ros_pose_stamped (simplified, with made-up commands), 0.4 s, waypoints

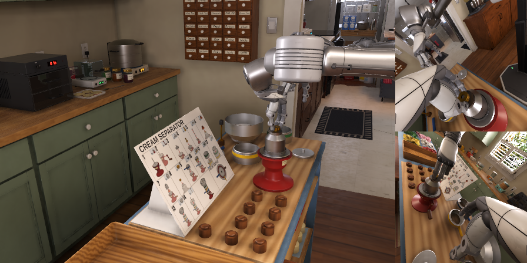R 524 -188 267, 0 0 -100, 77 64 0, 83, tips 10 1 134, 26 100 135, 7 101 136, -11 43 71. L 538 64 241, 1 0 -100, 29 96 1, 20, tips 16 -33 134, 26 -70 135, 7 -68 135, -11 -46 60. Base. Camera 266 1254 679, 41 -84 -35, -90 -43 -2
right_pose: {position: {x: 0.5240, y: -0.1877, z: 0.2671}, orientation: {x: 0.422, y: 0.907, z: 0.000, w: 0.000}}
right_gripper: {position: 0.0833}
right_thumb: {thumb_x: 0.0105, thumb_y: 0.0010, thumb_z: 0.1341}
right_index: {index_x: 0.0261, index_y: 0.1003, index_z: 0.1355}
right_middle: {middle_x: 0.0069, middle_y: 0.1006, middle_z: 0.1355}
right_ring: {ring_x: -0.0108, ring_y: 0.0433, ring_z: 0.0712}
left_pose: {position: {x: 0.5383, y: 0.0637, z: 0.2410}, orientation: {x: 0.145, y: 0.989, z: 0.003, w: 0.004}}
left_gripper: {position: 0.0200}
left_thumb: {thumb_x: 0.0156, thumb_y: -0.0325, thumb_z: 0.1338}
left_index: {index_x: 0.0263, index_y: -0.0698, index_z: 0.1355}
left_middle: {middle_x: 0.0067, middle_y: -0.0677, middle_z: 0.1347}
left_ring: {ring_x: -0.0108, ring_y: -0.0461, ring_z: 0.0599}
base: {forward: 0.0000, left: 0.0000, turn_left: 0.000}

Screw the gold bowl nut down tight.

right_pose: {position: {x: 0.5234, y: -0.1887, z: 0.2676}, orientation: {x: 0.422, y: 0.907, z: 0.000, w: 0.000}}
right_gripper: {position: 0.0835}
right_thumb: {thumb_x: 0.0104, thumb_y: 0.0003, thumb_z: 0.1341}
right_index: {index_x: 0.0260, index_y: 0.1003, index_z: 0.1355}
right_middle: {middle_x: 0.0069, middle_y: 0.1008, middle_z: 0.1355}
right_ring: {ring_x: -0.0108, ring_y: 0.0432, ring_z: 0.0712}
left_pose: {position: {x: 0.5364, y: 0.0629, z: 0.2415}, orientation: {x: 0.556, y: 0.831, z: 0.003, w: -0.001}}
left_gripper: {position: 0.0052}
left_thumb: {thumb_x: 0.0155, thumb_y: -0.0471, thumb_z: 0.1290}
left_index: {index_x: 0.0247, index_y: -0.0600, index_z: 0.1327}
left_middle: {middle_x: 0.0068, middle_y: -0.0619, middle_z: 0.1327}
left_ring: {ring_x: -0.0107, ring_y: -0.0457, ring_z: 0.0606}
base: {forward: 0.0001, left: 0.0002, turn_left: 0.000}
